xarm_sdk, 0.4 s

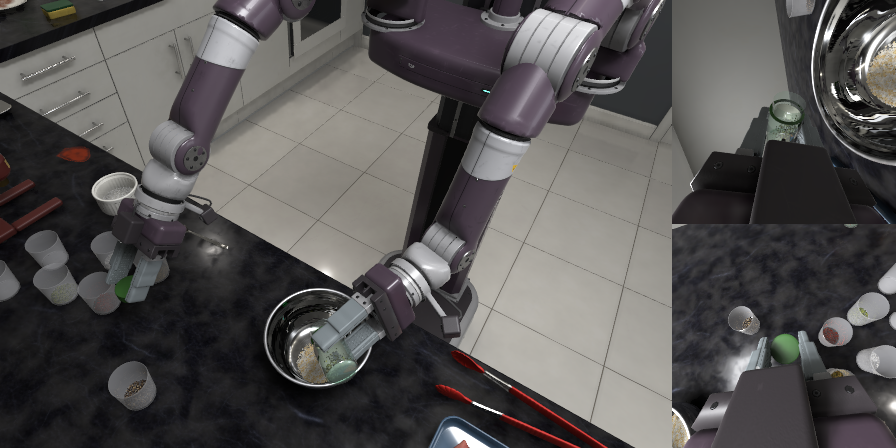R 742 -250 121, 65 -6 -76, -8 -100 0, 41. L 664 68 140, 93 -28 -23, -13 34 -93, 42. Camera 892 207 670, -58 -36 -73, -55 83 3
right.set_servo_cartesian([742.1, -249.6, 121.2, 179.9, -41.0, -4.7])
right.set_gripper_position(367)
left.set_servo_cartesian([664.3, 67.8, 140.2, -103.8, 16.1, -110.8])
left.set_gripper_position(382)

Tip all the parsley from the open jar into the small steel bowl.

right.set_servo_cartesian([742.1, -249.5, 121.2, 179.9, -40.9, -4.6])
right.set_gripper_position(273)
left.set_servo_cartesian([665.3, 53.6, 138.1, -106.4, 40.1, -117.5])
left.set_gripper_position(290)
